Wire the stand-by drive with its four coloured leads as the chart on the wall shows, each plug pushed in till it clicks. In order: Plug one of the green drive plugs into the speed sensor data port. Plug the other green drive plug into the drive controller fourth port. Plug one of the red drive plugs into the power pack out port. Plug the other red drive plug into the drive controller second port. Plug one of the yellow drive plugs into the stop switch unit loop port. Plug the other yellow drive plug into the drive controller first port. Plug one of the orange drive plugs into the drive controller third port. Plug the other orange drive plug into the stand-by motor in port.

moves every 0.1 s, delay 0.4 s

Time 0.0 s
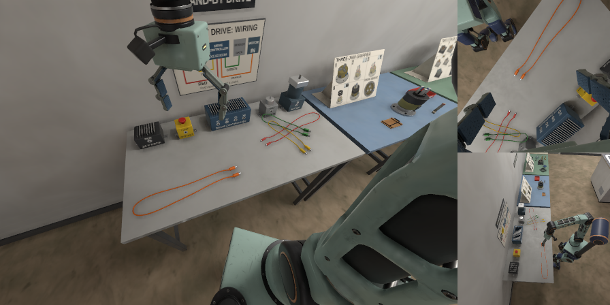C553 R481564331500600500403500524138e536502265

hold
B502499504
B506495513
B513489527
B519484540
B525480552
B530477561
B534474569
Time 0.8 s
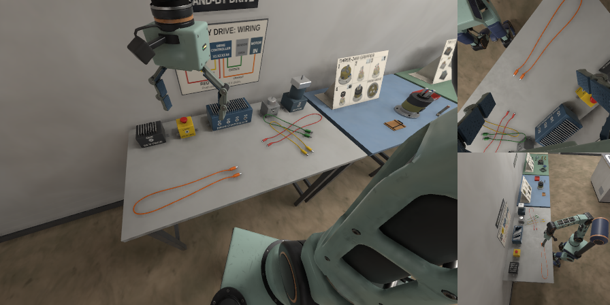C552 R481564332501600500403501524138e536502264

B536473572
B537473576
B537473575
B534474571
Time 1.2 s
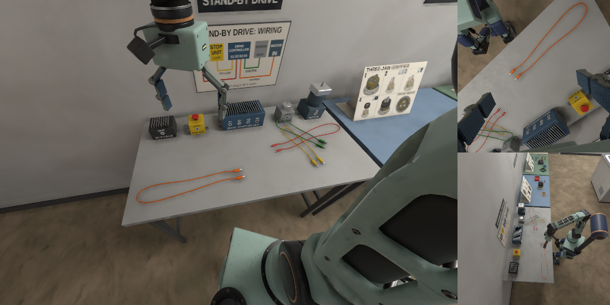C552 R481564331501600500403501524138e535502264

B532476565
B528479557
B524482549
B517486537
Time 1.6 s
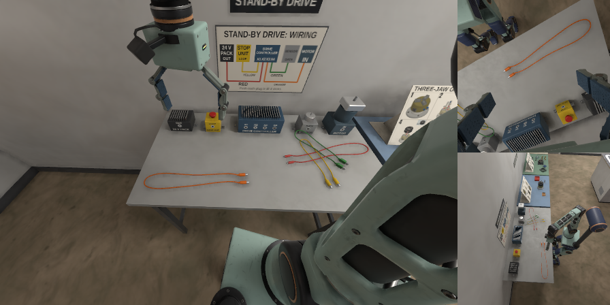C553 R481564331501600500403501524138e535502264

B511491523
B505496511
hold
hold
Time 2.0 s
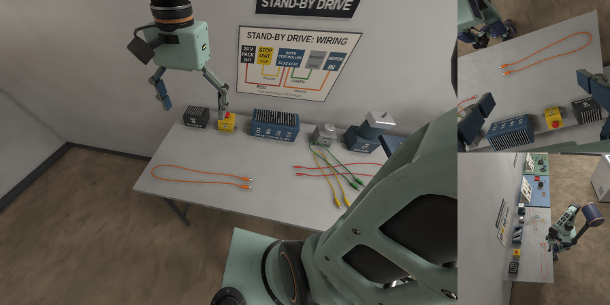C553 R481564331501600500403501524138e535502264

hold
hold
hold
hold
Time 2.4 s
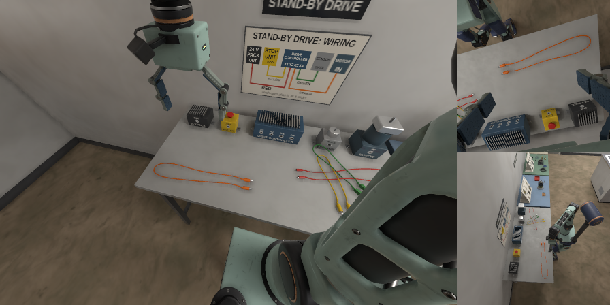C553 R481564331500600500403500524138e536502265

Re504500503
hold
Re506501505
hold
Re508501506
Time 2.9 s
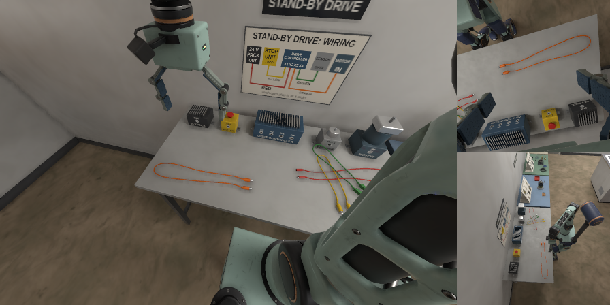C553 R481564331500600500403500524138e536502265

R500499499e510501508
R501499500e511502509
Re510502510
Re512503512
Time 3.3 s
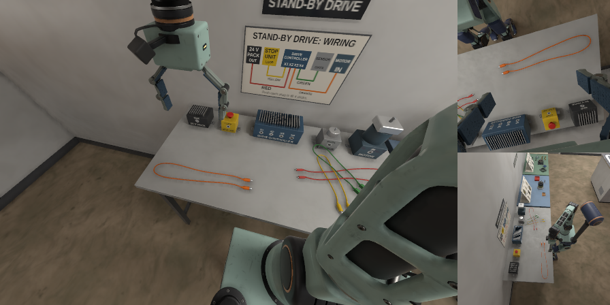C553 R481565332501600500403501524138e538502266

Re515504515
R501500500500500501460e515505515
R506502500500502501460e510501502
R513504500501505500460e504497488
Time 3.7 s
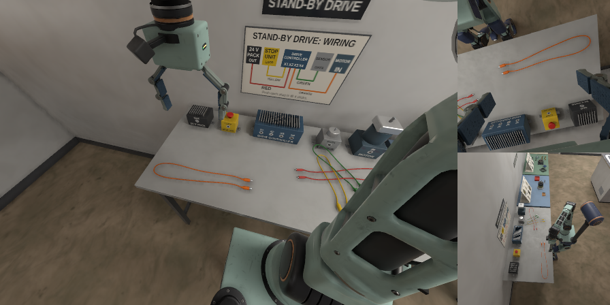C553 R481565331501600500403501524138e542503270

R515504499501506500460
R516505499501506499460e504497484
R521507500501507499460e514499490
R529509500502510499460e525501493
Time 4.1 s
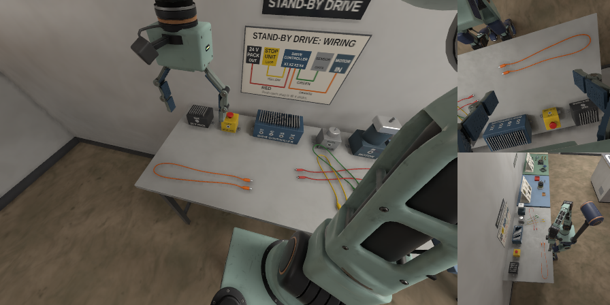C553 R483565331500600500404500527124e548504274

R539511499503513499460e536504493
R547514498503516499471
R551516499503518498500
R553518499503519497500
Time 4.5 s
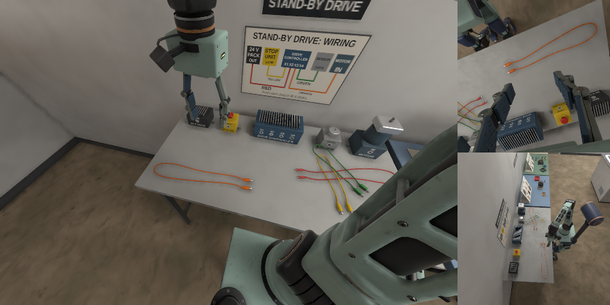C553 R491568331501600502407501537067e551503268

R552518498503519497500
R553518499502519497500
R551517499502519497500
R551517499502519496500
